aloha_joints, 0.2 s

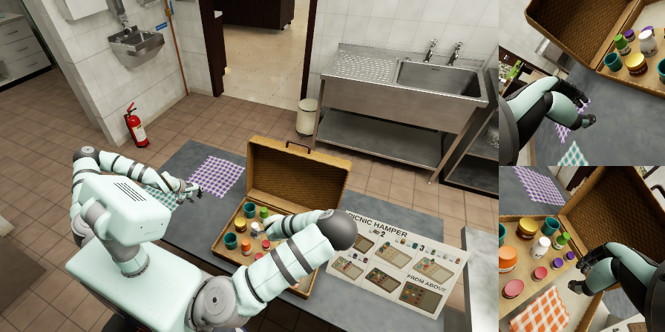R joints 114 64 -136 129 37 -41 119, 420 -194 1020, 0 0 -100, 95 30 0, 24, tips 12 21 104, 18 58 105, 3 58 105. L joints 82 74 -96 130 57 -60 95, 420 188 1022, 0 0 -100, -96 30 0, 24, tips 13 -21 104, 18 -57 106, 3 -58 105. Torso joints 348. Base. Camera -113 -404 1944, 62 36 -70, 46 -89 -5
[1.435, 1.295, -1.681, 2.276, 0.990, -1.046, 1.652, 0.30, 0.013, -0.021, 0.104, 0.018, -0.057, 0.106, 0.003, -0.058, 0.105, 1.990, 1.116, -2.381, 2.253, 0.651, -0.720, 2.077, 0.30, 0.012, 0.021, 0.104, 0.018, 0.058, 0.105, 0.003, 0.058, 0.105, 0.348, 0.000, 0.000, 0.000]

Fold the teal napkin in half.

[1.435, 1.295, -1.681, 2.275, 0.990, -1.045, 1.651, 0.30, 0.013, -0.020, 0.105, 0.018, -0.058, 0.106, 0.003, -0.057, 0.105, 1.990, 1.115, -2.381, 2.253, 0.651, -0.720, 2.077, 0.30, 0.013, 0.020, 0.104, 0.018, 0.058, 0.105, 0.003, 0.058, 0.105, 0.348, 0.001, 0.065, 0.000]
